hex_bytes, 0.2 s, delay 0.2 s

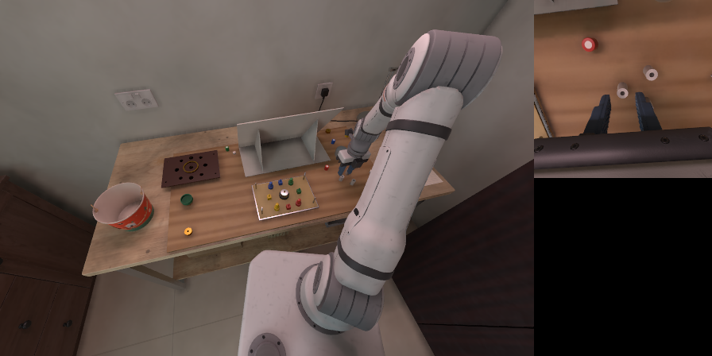R 333 654 507, 0 100 0, 97 0 23, 33. Base. Head 5 54. Camera 1543, 0 81 59, 100 0 0

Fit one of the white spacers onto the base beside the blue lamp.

8008038FD800800800B45800800800800800
